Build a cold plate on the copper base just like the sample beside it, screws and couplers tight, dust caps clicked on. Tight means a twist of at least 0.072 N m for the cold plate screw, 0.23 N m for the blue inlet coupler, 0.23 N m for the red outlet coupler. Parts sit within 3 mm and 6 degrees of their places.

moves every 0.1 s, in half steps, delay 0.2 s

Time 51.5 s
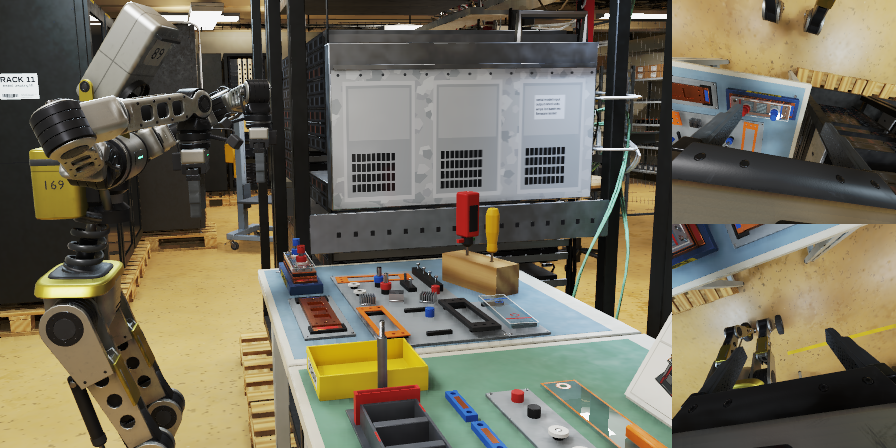C510 R430551586500600500512500401110e388506528 L453544667500600500488500599110e423496732

hold
B500500498
B500500494
B501500489
B502500483
B502500477
B502500472
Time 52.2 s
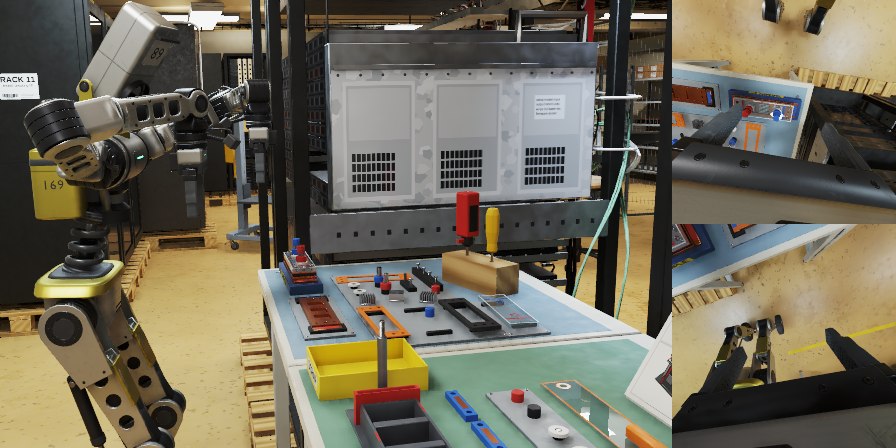C510 R428551584500600500510500400110e386506527 L453544665500600500490500600110e424496731

L499500498 B502500466
R499500498 B503500461
B504500456
B504500452
B504500447
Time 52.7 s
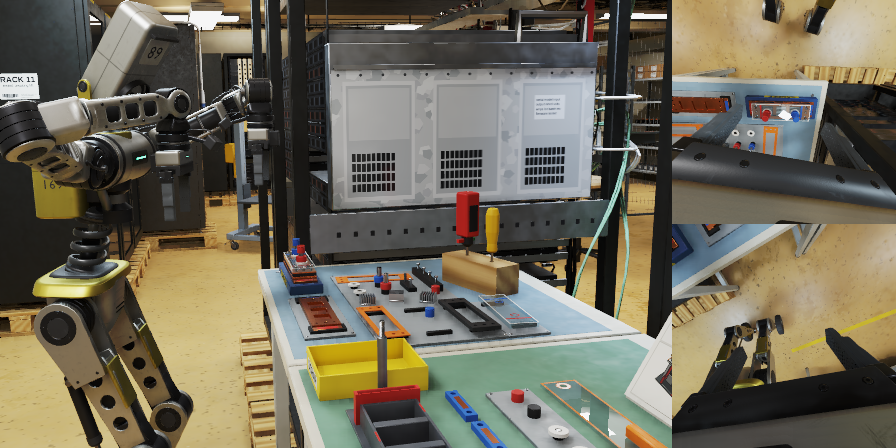C510 R420551575500600500497500400110e372507524 L456544652500600500503500600110e434496722

B504499442
B504499438
L499500498 B505500435
R498500501 B505500431
B506500428
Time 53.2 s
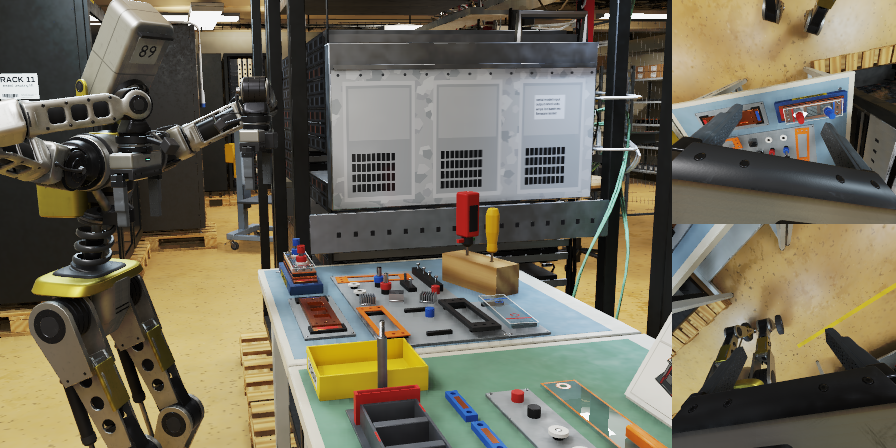C510 R404551562500600500475500403110e347507523 L456544629500600500525500597110e450497703

B506500425
B506499423
L500500500 B506499421
B506500419
B506500417
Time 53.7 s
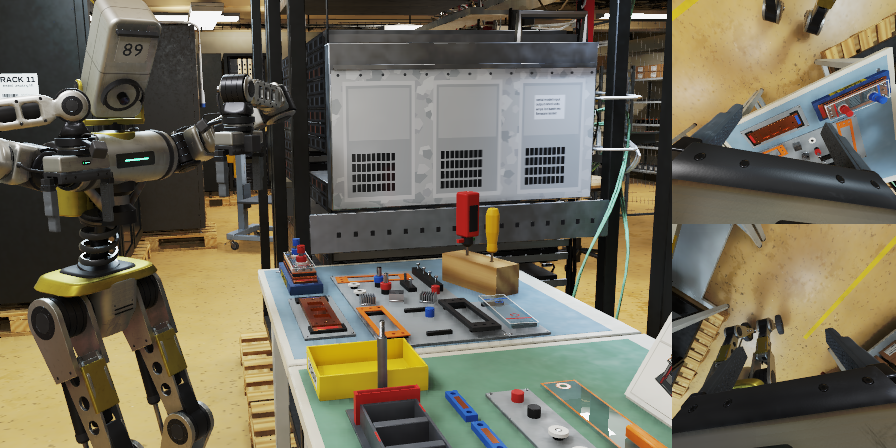C510 R380551551500600500449500414110e315507529 L448544601500600500551500586110e463496674

B506499417
B506499416
B507500416
B507500416
R500500500 B506499417
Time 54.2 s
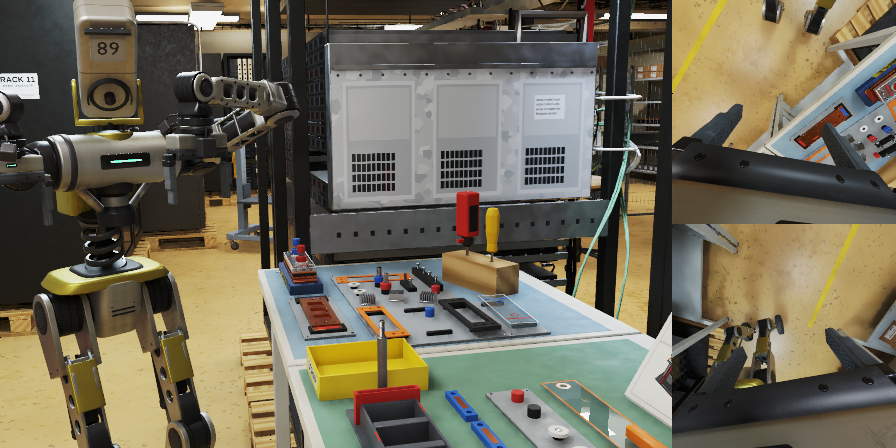C510 R350551547500600500424500435110e282507548 L431544573500600500576500565110e468496638

B506499418
B506500419
B506500420
B506500423
B506499426
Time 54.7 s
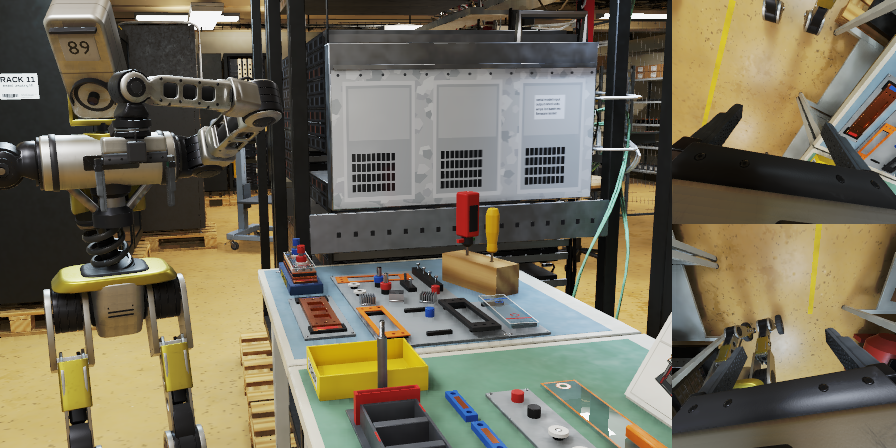C510 R321551553500600500408500462110e256507575 L406544553500600500593500538110e462496602

B505499428
B505500431
B505500435
B505500439
B504500442
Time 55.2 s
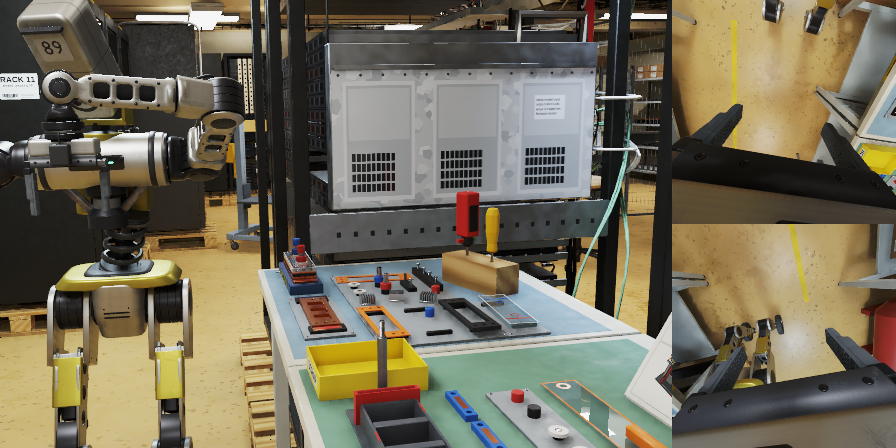C510 R298551566500600500401500489110e242507606 L380544542500600500599500511110e447496573

R500500500 B504500447
B504500452
L502500499 B503500456
B503499461
B503499467
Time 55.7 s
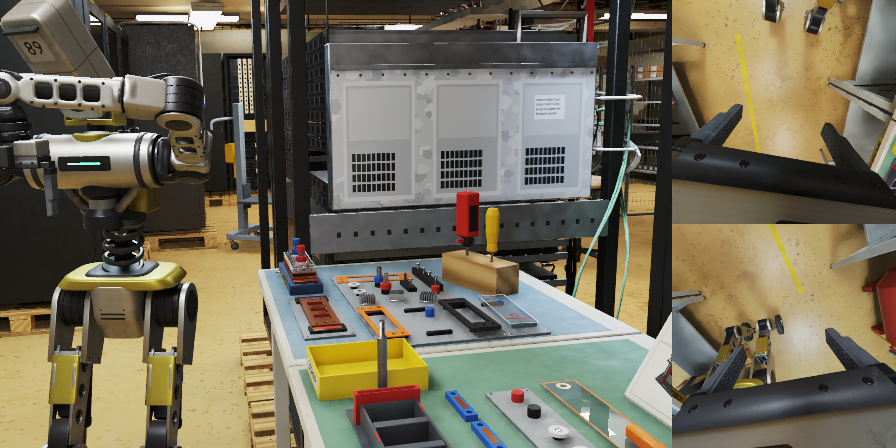C510 R284551579500600500400500510110e237507630 L359544539500600500600500490110e430496555

R502500499 B502500472
B501500477
B501500483
R499500498 L502500499 B501500489
L502500499 B501500494
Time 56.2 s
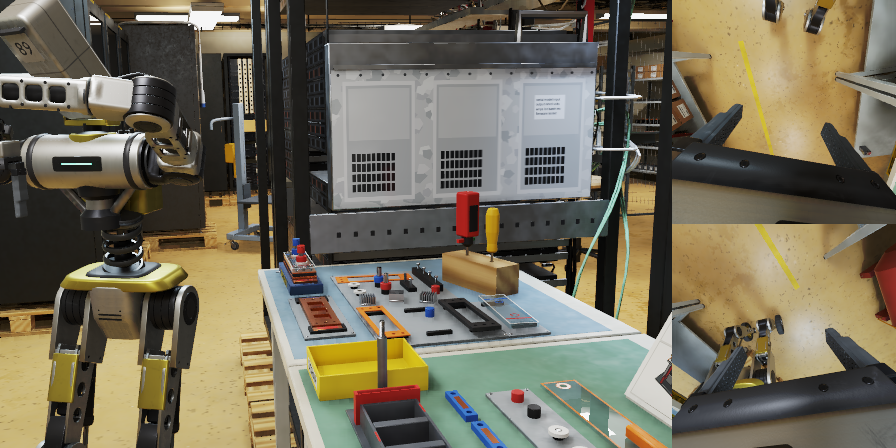C510 R278551588500600500402500521110e237507646 L347544539500600500598500478110e418496546

B501500500
B503500507
B507500515
B510501522
R501500497 B513501529
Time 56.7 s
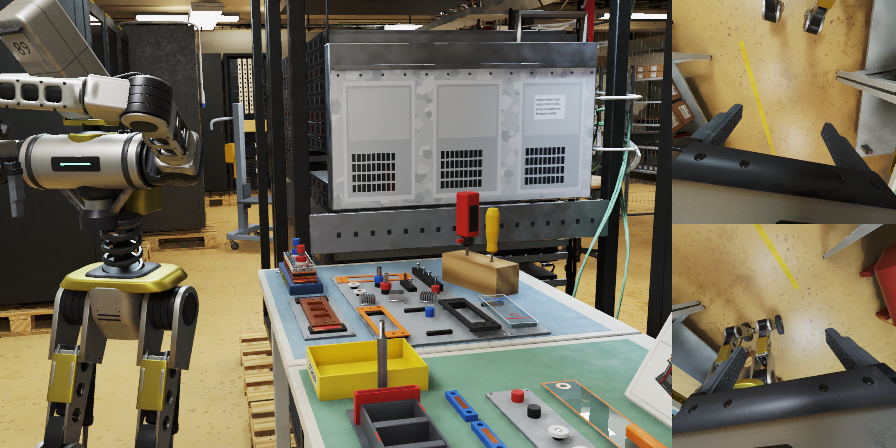C510 R278551586500600500402500521110e237506646 L347544538500600500598500479110e418497545

B516500535
B520500541
B523501548
B525502554
L504500498 B527502559
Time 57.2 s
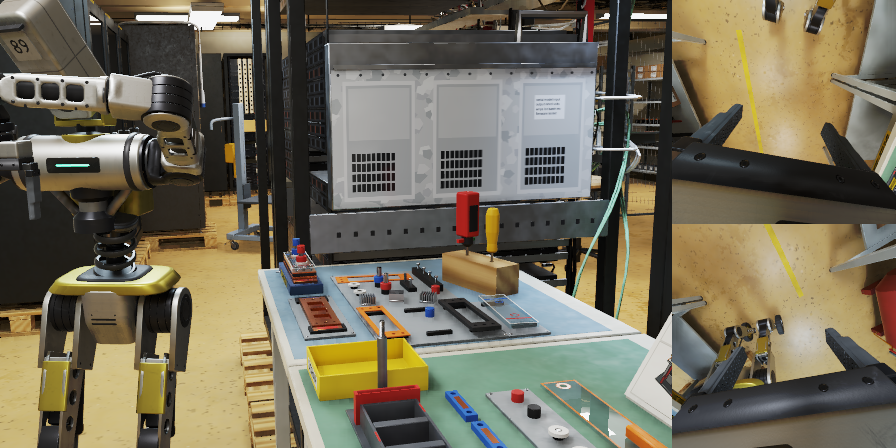C510 R284551566500600500400500508110e235506623 L359544528500600500600500492110e428496544

R502500499 B529502563
B531502568
B533502572
B534502575
B535502577
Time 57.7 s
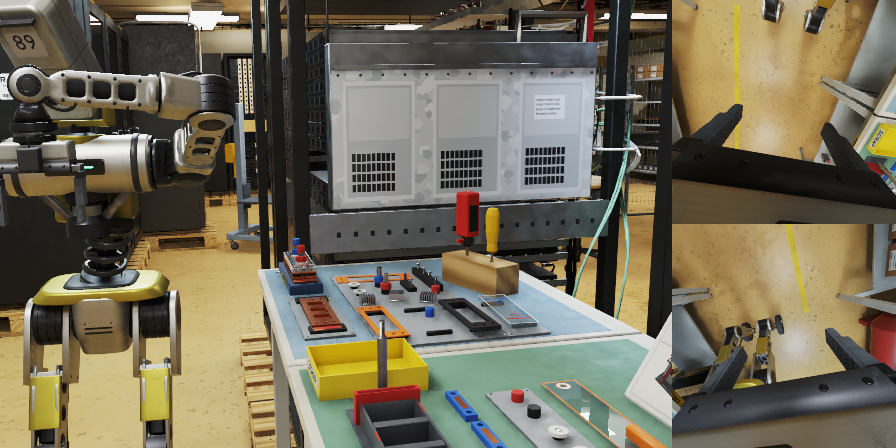C510 R302551533500600500401500484110e241506577 L385544513500600500599500516110e446497546

B537503580
B538503582
B538503582
B538503582
L501500502 B537503582
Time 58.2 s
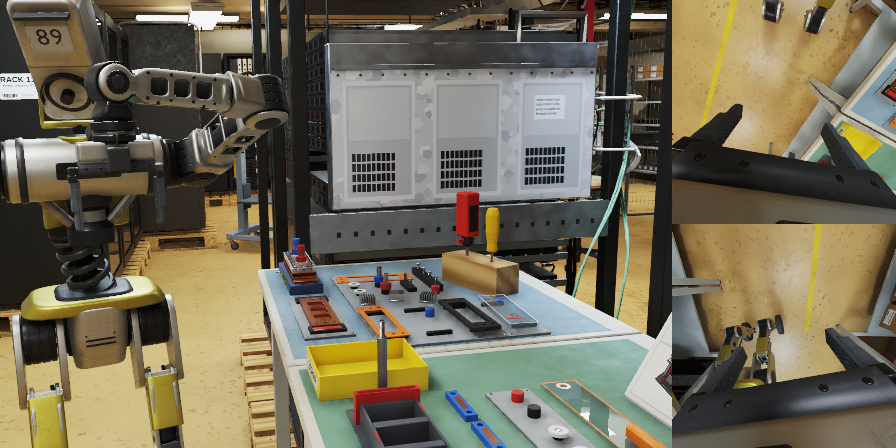C510 R336551498500600500411500455110e263506523 L420544505500600500589500545110e469497555

B537503581
B536502579
B536502577
B534502575
B533503571
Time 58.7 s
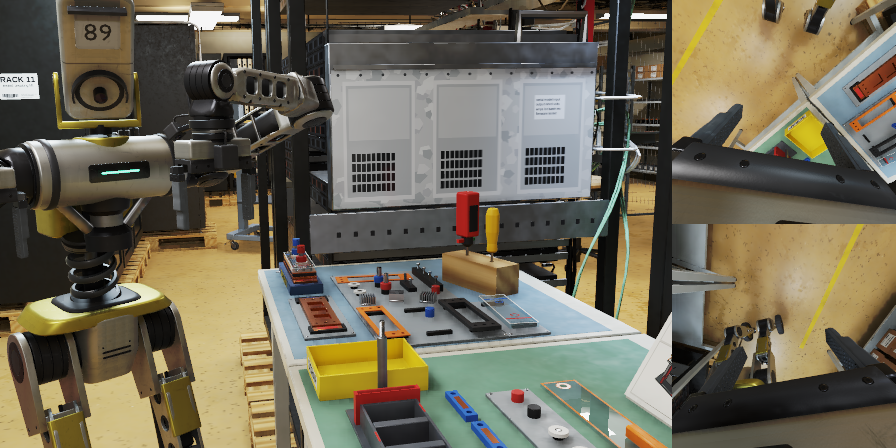C510 R378551476500600500429500429110e302506477 L457544508500600500571500571110e488497570

B531502567
B529502562
L497500499 B526501557
B523501552
B521501547
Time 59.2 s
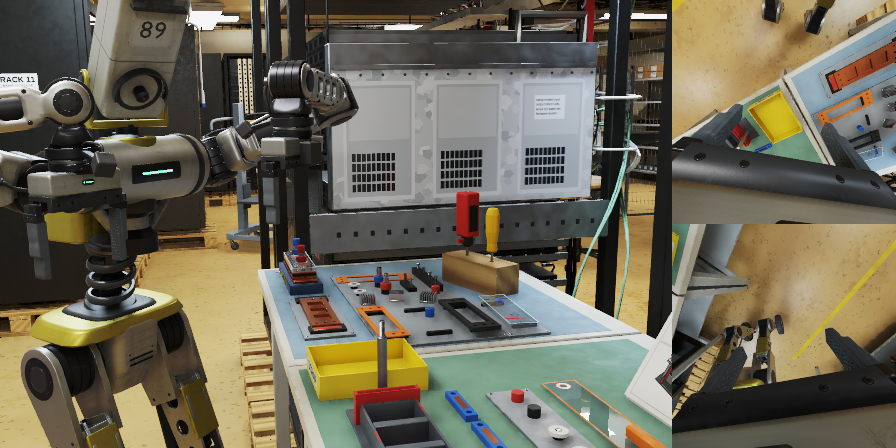C510 R422551467500600500452500412110e354506445 L488544520500600500548500588110e501497591

B519501540
B516500533
R497500499 B512500527
B509500520
B506500513
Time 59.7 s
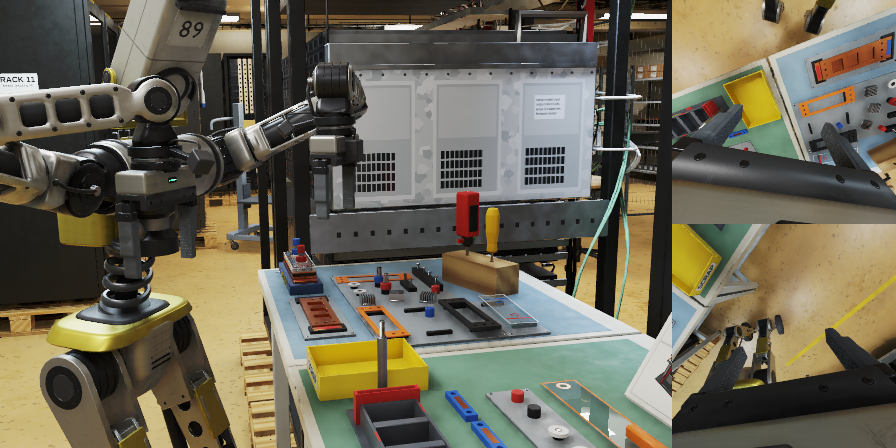C510 R443551468500600500464500407110e377506436 L502544529500600500536500593110e505497600

L499500498
hold
hold
hold
hold
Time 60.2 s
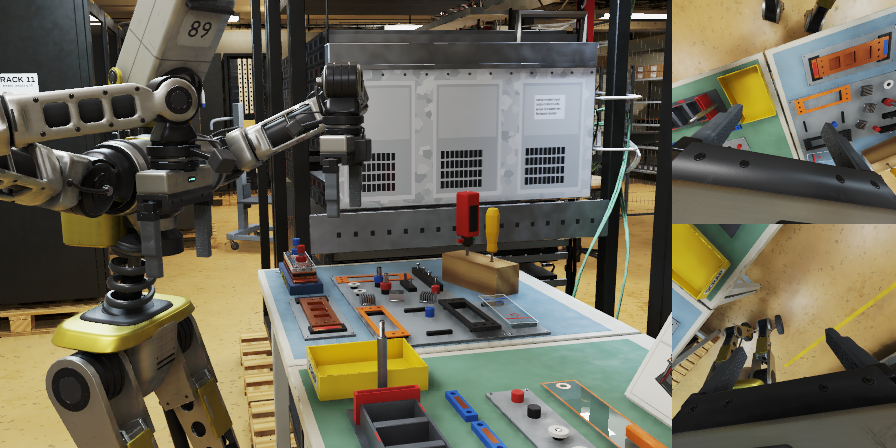C510 R448551468500600500467500406110e385506434 L504544531500600500533500594110e506497603

B500500503
B500500513
B500500529
R503500501 B500500545
L502500504 B500500557
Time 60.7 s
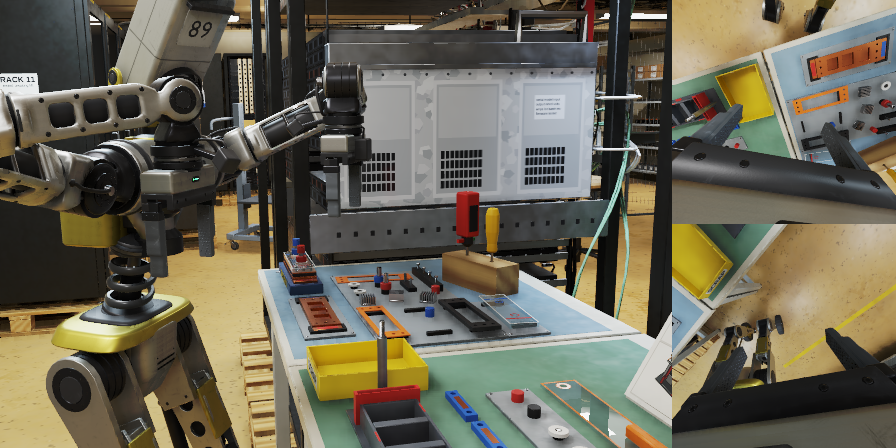C510 R450551469500600500470500405110e387506434 L505544534500600500530500595110e505497604

R501500502 B500500564
B500500566
B500500561
B500500552
B500500539
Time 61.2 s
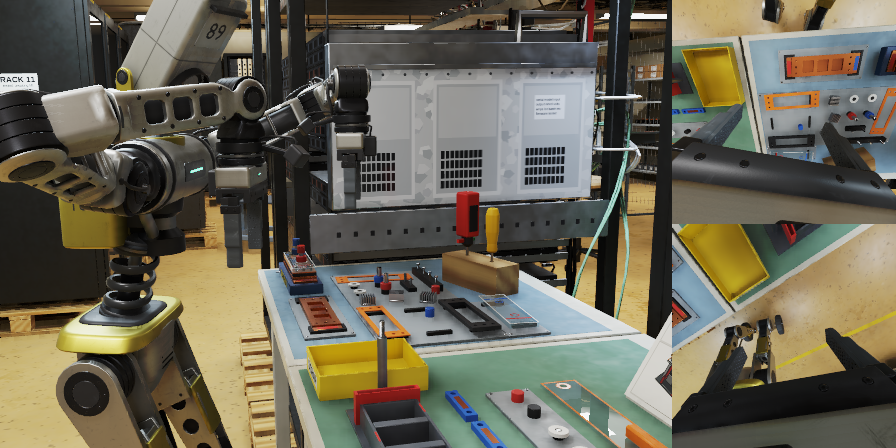C510 R470551481500600500492500400110e414506433 L508544557500600500508500600110e493497625

B500500523
R499500498 L499500498
R498500496 L500500496
hold
L500500500
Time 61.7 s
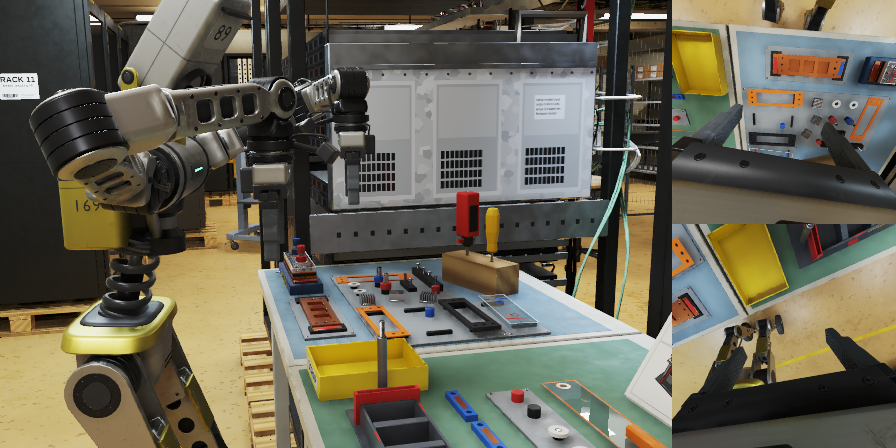C510 R478551488500600500502500400110e431506434 L508544567500600500498500600110e485497635

hold
hold
hold
L507500510500492500500
L515500524500480500460
L528500545500460500460
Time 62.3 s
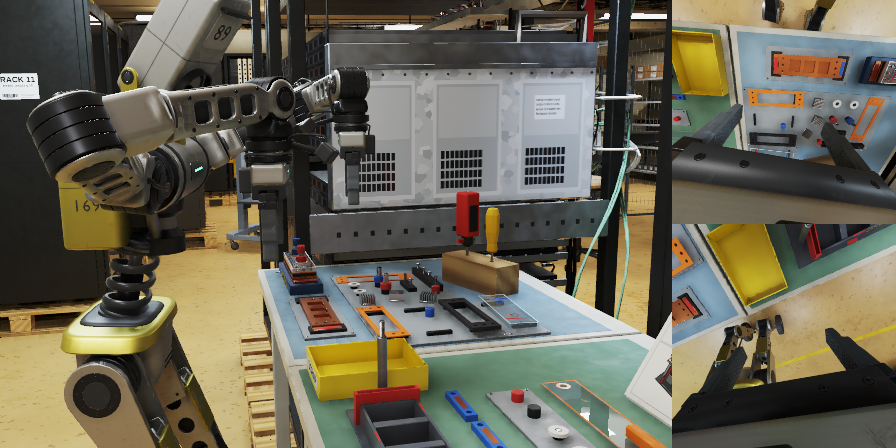C510 R477551488500600500502500400110e430506434 L508544566500600500498500600110e485497634

L539502566500444500460
L552508584500428500460
L560518598500416500460
L562544604500412500484e483518551
L562572604500410500500e486528548
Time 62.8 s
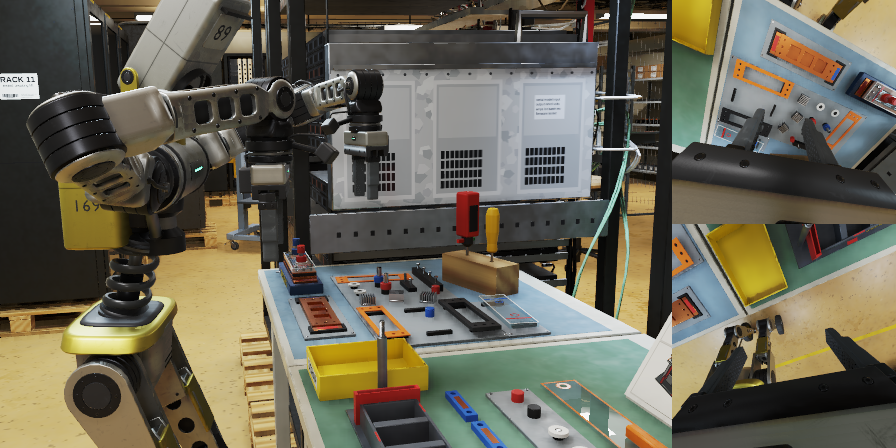C510 R477551488500600500502500400110e430506434 L517545581500600500456500590038e482498644

L562594604500410500500e492542543
L561608602502412499500e497550534
L556614594502420499500e502548521
L550612581500430500500e504554514
L537604560501448497500e509552505
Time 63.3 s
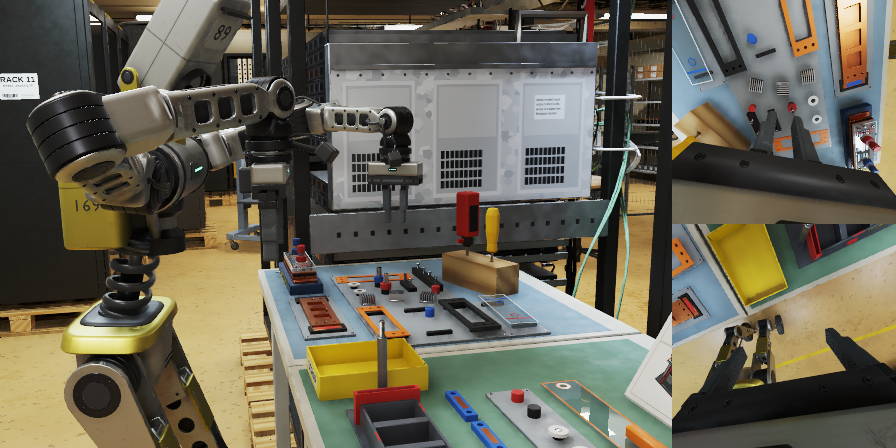C510 R477551488500600500502500400110e430506434 L534565610500600500403500525022e479507656

L523596538501466497500e510542498
L512568517499484498500e507530497
L504540505
L502518499
L501506497502500499500
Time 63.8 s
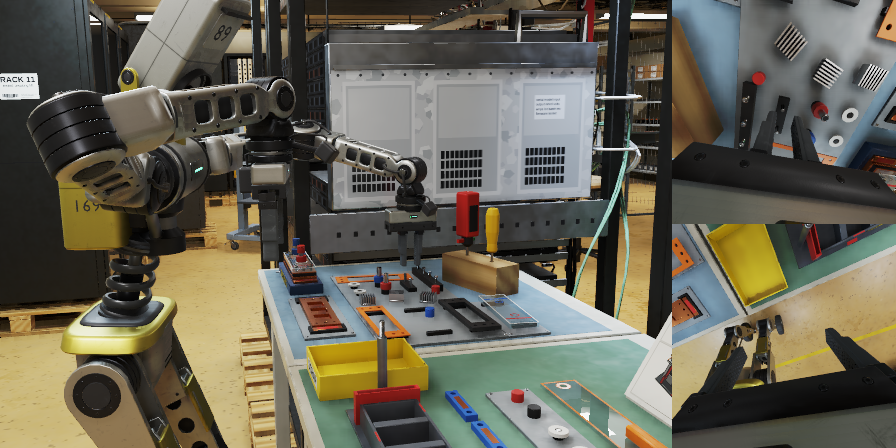C510 R477551488500600500502500400110e430506434 L543592624500600500402500482022e481519657

hold
hold
hold
L498508501
L498518501
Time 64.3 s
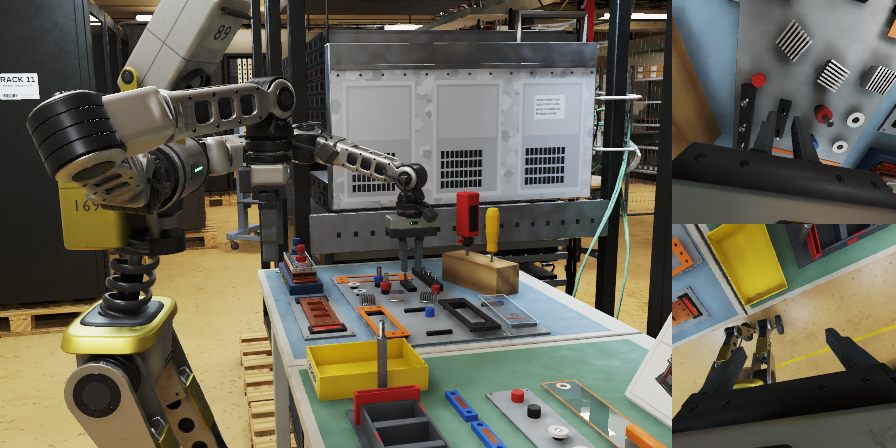C510 R477551488500600500502500400110e430506434 L543594624500600500402500481022e482521656

L498526501498500501500
L500526500
L500522500
L500518500
L500512500
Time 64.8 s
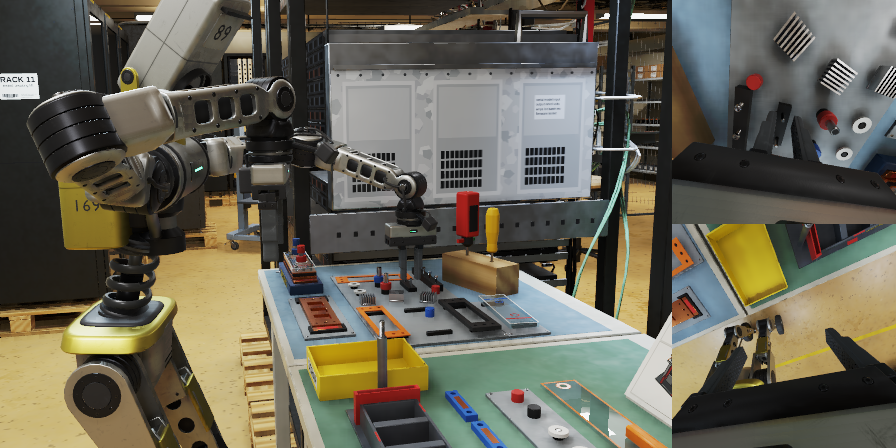C510 R477551488500600500502500400110e430506434 L543600624500600500402500481022e482523656

L500506500
L502502499
L500502500500502500478
L500500500
L500500500500500500500
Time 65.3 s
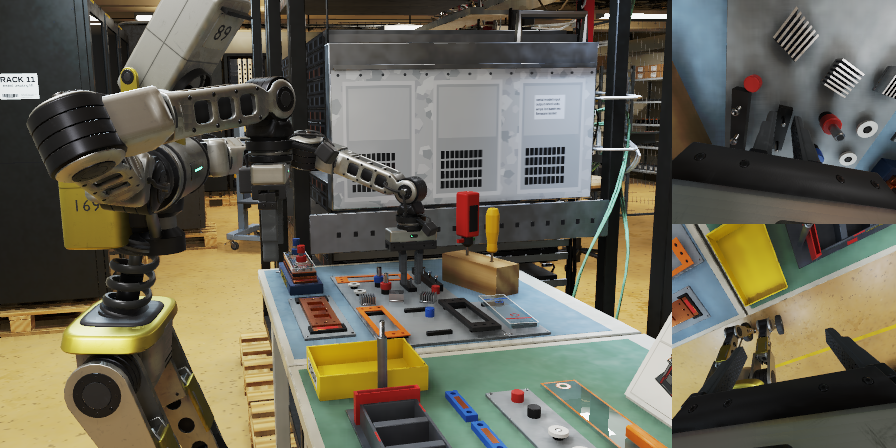C510 R477551488500600500502500400110e430506434 L543602624500600500402500482022e482525656

hold
hold
hold
L500486500
L500472500
L500464500
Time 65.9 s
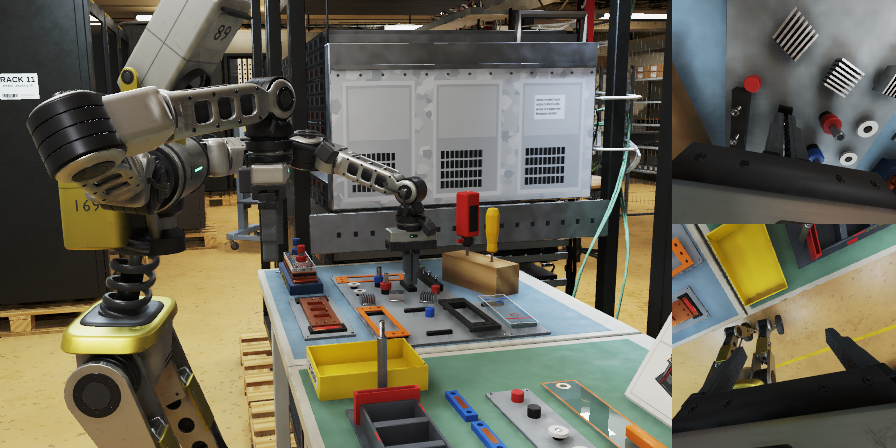C510 R477551488500600500502500400110e430506434 L543602624500600500402500482004e482525656

L497468499
L491482489
L481494476
L466498456
L452500438
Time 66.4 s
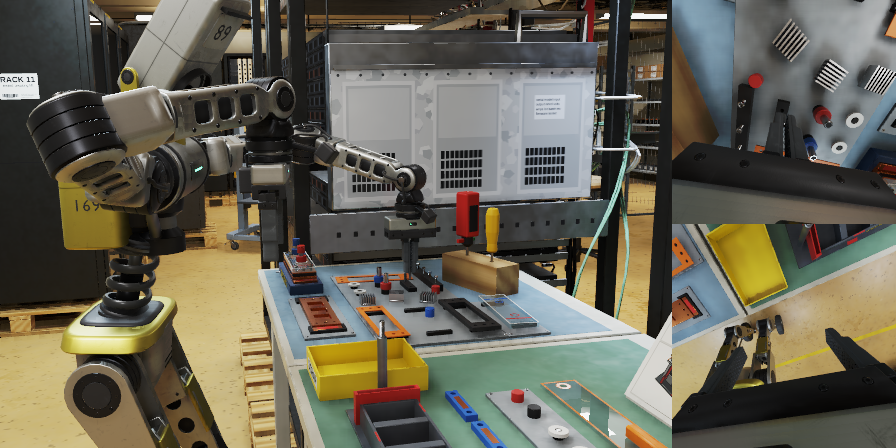C510 R477551488500600500502500400110e430506434 L542595623500600500402500482004e481521657

L437500420
L427500407
L425500402e513482475
L423500402
L420500401
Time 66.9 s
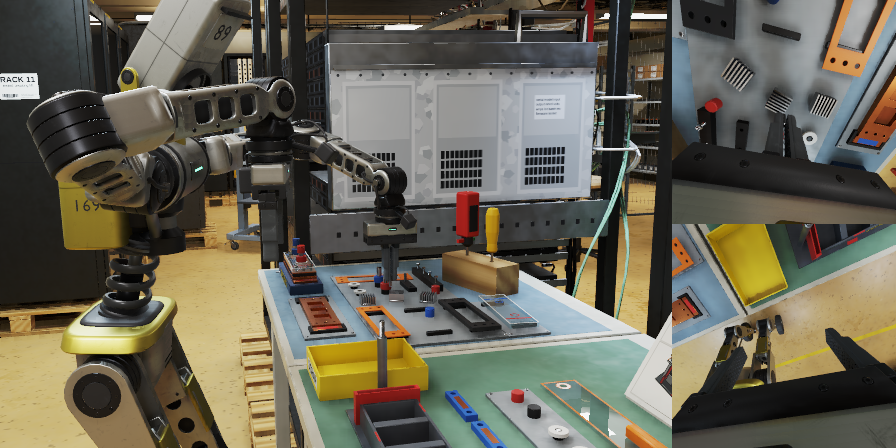C510 R477551488500600500502500400110e430506434 L528595605500600500402500482004e481518656

L422498401
L424500404
L427500407
L437500420
L449500437e515496444
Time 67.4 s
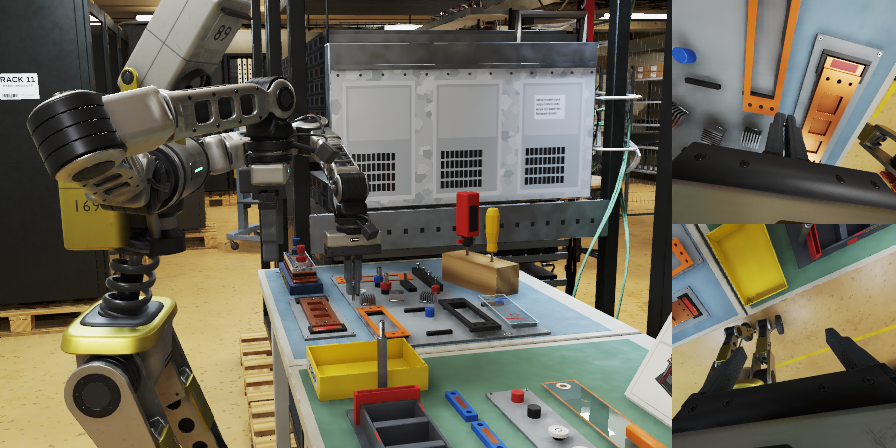C510 R477551488500600500502500400110e430506434 L506594578500600500402500482004e488515643

L467500458e509494459
L480502474
L491502489
hold
hold
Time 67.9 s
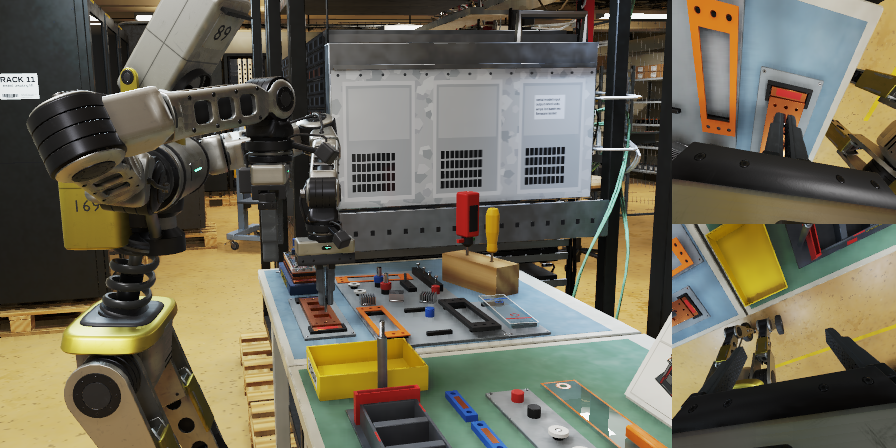C510 R477551488500600500502500400110e430506434 L494595562500600500402500482004e491514630

L502508499
L503516497
L501518497
L500518500
L500516500
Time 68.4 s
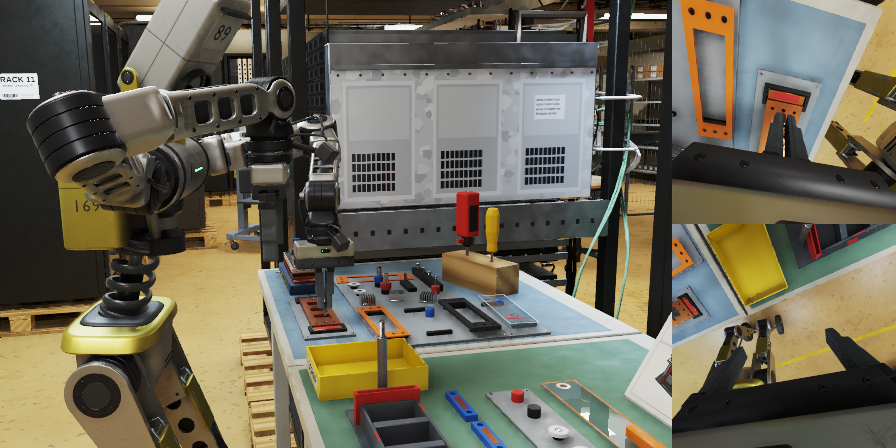C510 R477551488500600500502500400110e430506434 L494596562500600500402500482004e492516629

L500512500
L502510499
L500512500
L500512500
L500514500
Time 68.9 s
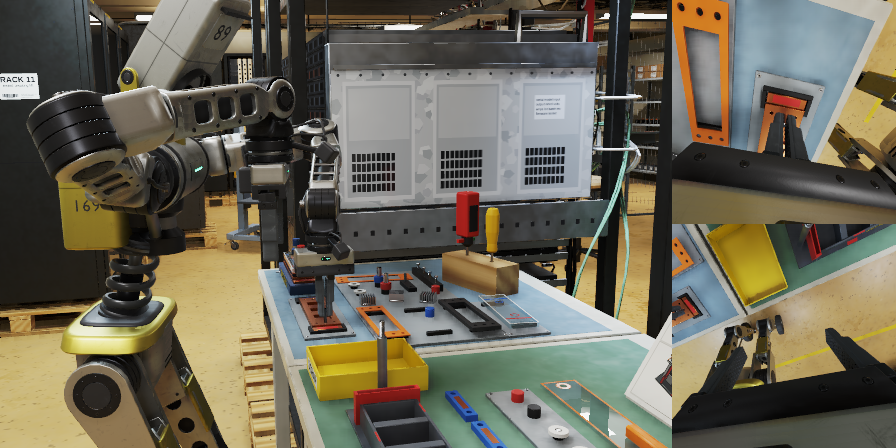C510 R477551488500600500502500400110e430506434 L494600562500600500402500482004e492518629

hold
hold
L500500500
hold
hold
hold
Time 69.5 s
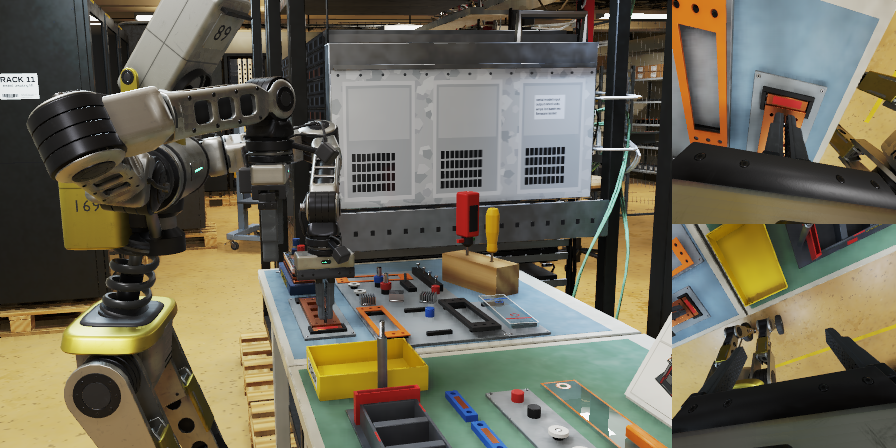C510 R477551488500600500502500400110e430506434 L494601562500600500402500482004e492518628

L500500500500500500515
L500500500500500500513
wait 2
L500494500
L500480500
L502466499
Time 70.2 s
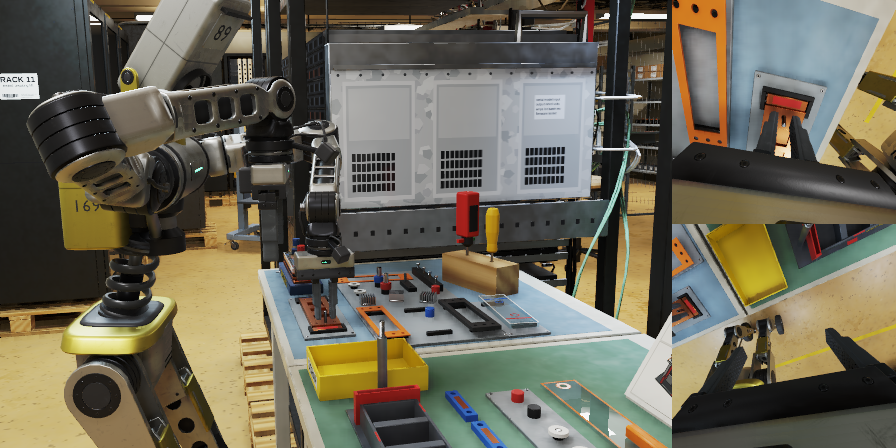C510 R477551488500600500502500400110e430506434 L494601562500600500402500482017e492518628

L503456501
L507460512
L516478528
L530496548501500502505
L545500568
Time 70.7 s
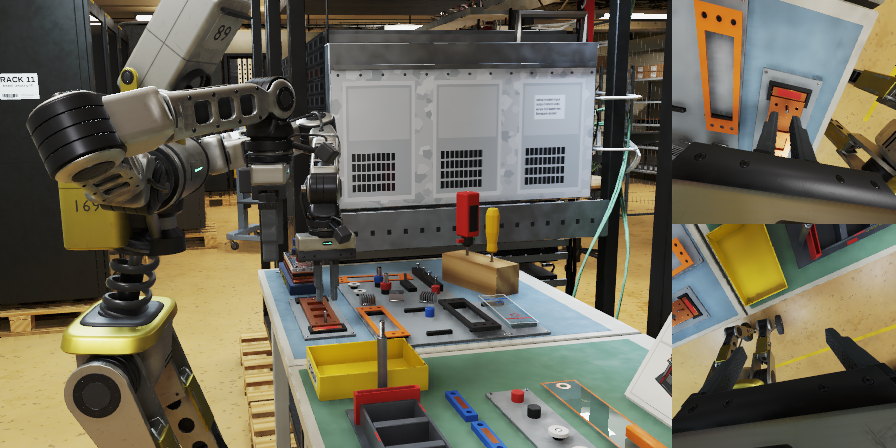C510 R477551488500600500502500400110e430506434 L495592563500600500402500482017e491514631

L555500587500500500500
L563500601
L571500609
L572502611e467502560
L572502611
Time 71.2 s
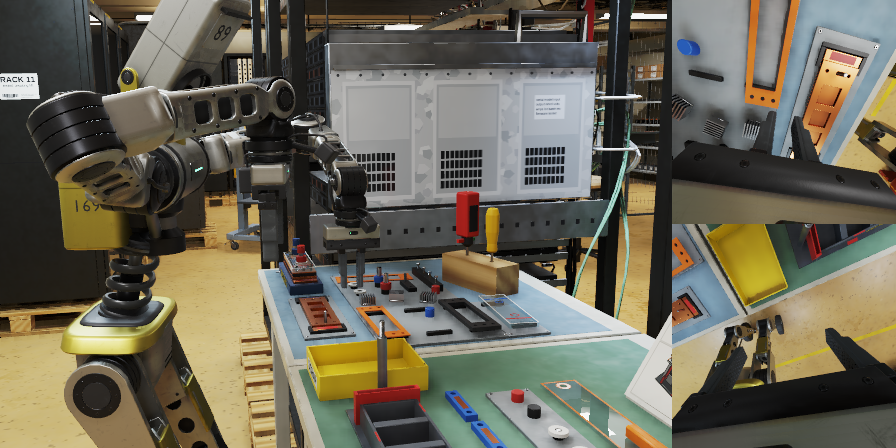C510 R477551488500600500502500400110e430506434 L510592586500600499402500482022e485515648

L572500611
L570500611
L568500608
L562502599
L553502582
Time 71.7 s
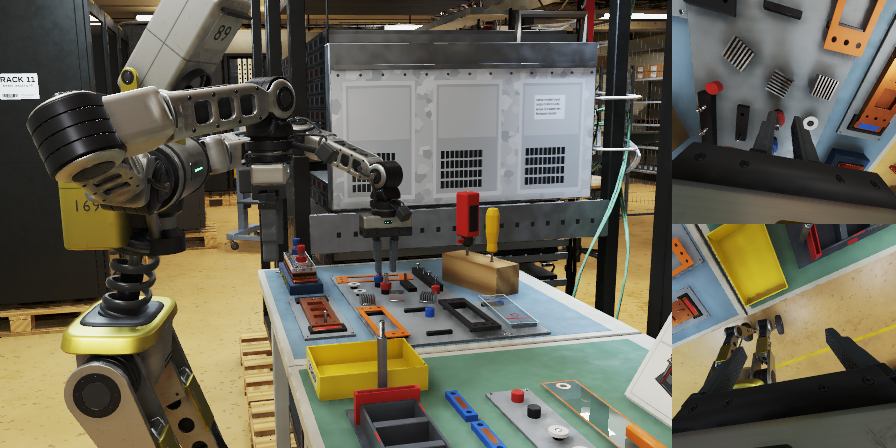C510 R477551488500600500502500400110e430506434 L531592620499600499402499482022e477518663

L541504561
L527512538
L516516521
L506510508
L501502502
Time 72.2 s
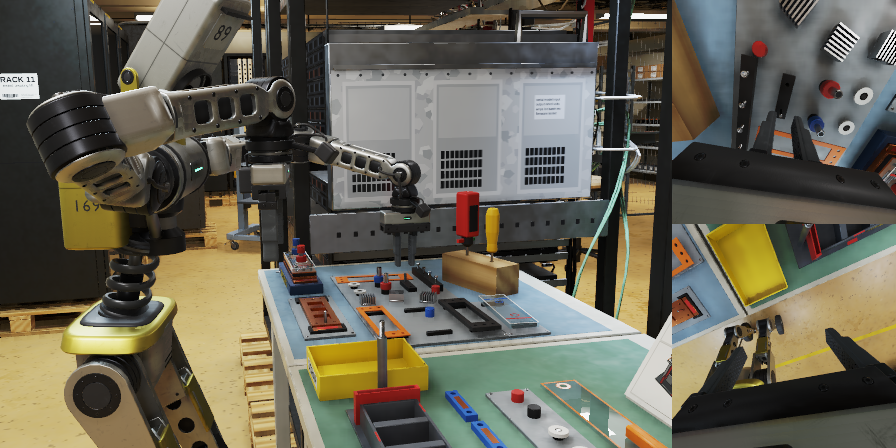C510 R477551488500600500502500400110e430506434 L541594634499600499402499482022e477521663

hold
hold
L501508502502498499500
L499518503
L498526501
L498526501
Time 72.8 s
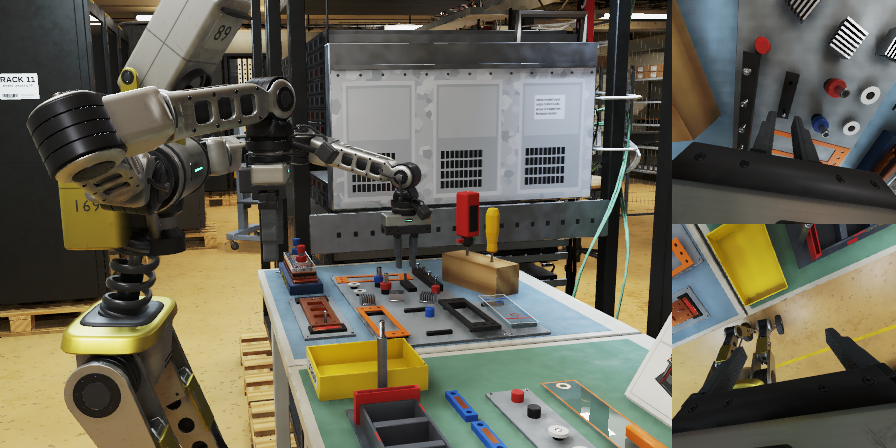C510 R477551488500600500502500400110e430506434 L541595635500600500402500482022e477522663

L501522502
L503516501499500498500
L500512500
L497508499
hold
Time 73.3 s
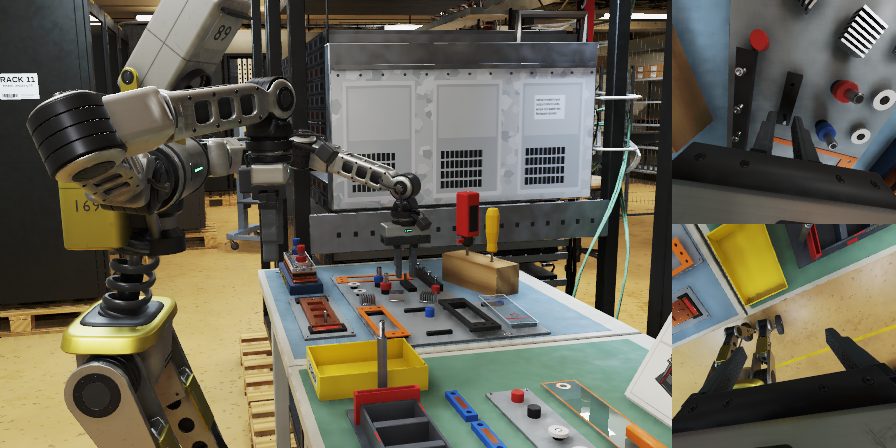C510 R477551488500600500502500400110e430506434 L541601636500600500402500481022e478525662

L500500500500500500478
hold
hold
hold
hold
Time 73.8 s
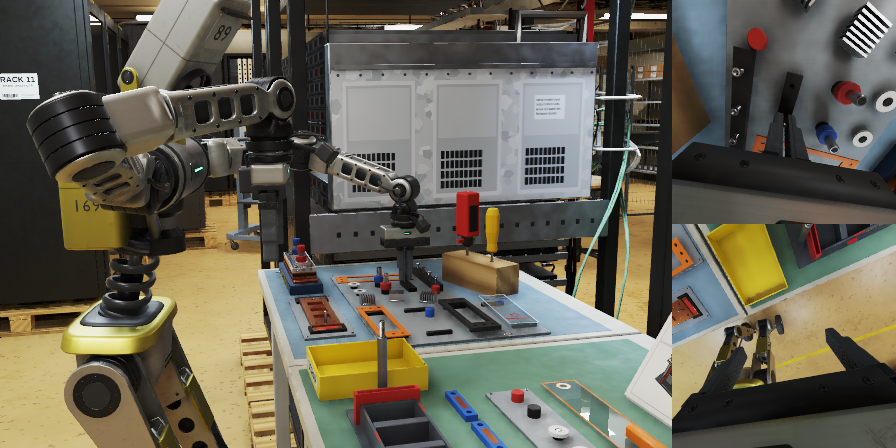C510 R477551488500600500502500400110e430506434 L541602636500600500402501481004e478525662

hold
L500484500e500488500
L500466500e500476500
L499456498e493478505
L495458498e495478504
L479472487e488480512
L458490474e484488518
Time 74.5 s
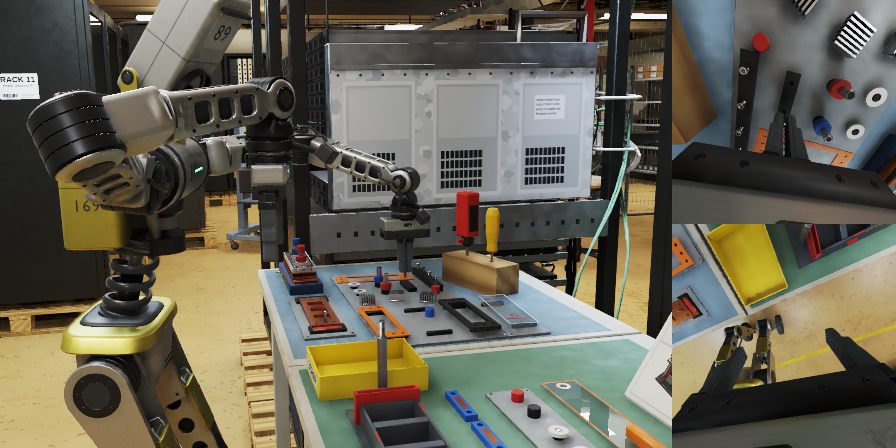C510 R477551488500600500502500400110e430506434 L541596635501600500402501481004e477522663

L432500458
L408502444
L395500434
L390500432
L387502431
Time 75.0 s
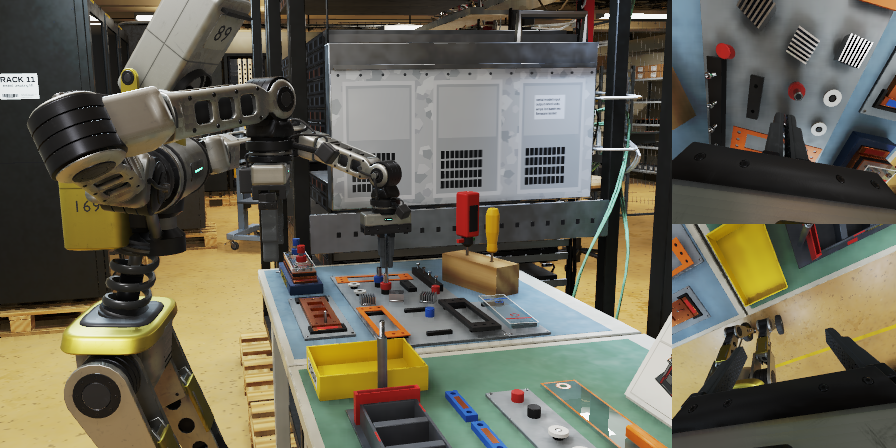C510 R477551488500600500502500400110e430506434 L526593626501600500402501481004e471517669

L389502430
L398502435e509490490
L410504443
L435510461
L461518475
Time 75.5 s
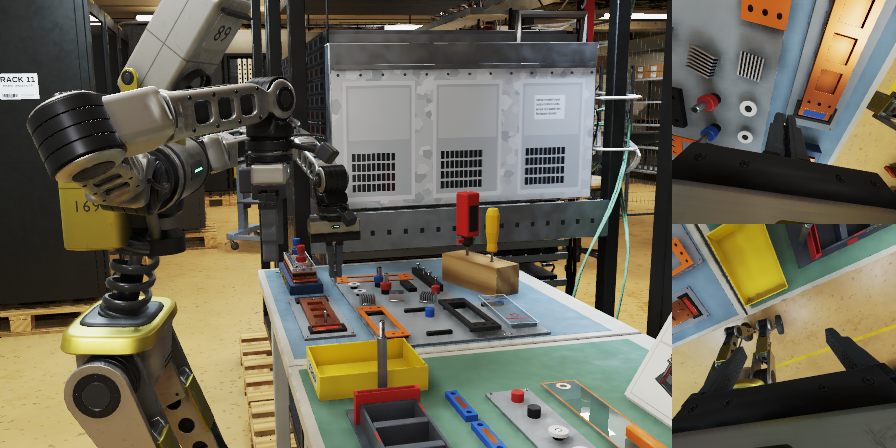C510 R477551488500600500502500400110e430506434 L497593608501600500402501481004e469515671

L482514488
hold
hold
hold
hold
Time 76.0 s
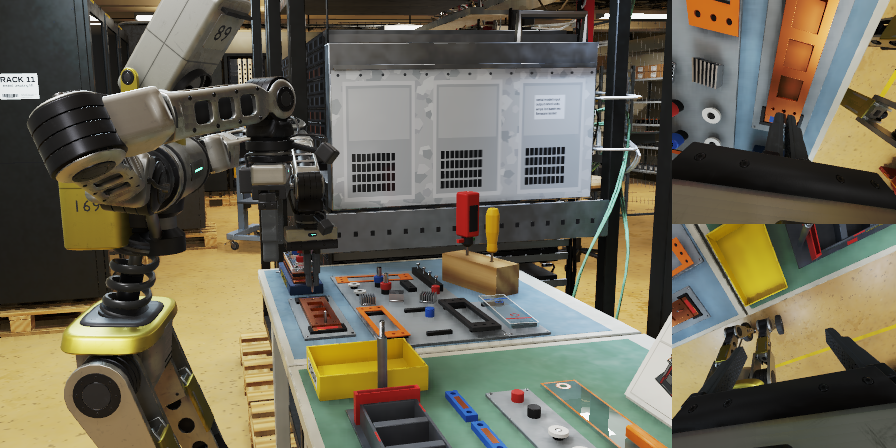C510 R477551488500600500502500400110e430506434 L486595602501600500402501481004e472516668

hold
L501506502
L502514504
L499518503
L498516501
L500512500
L500512500
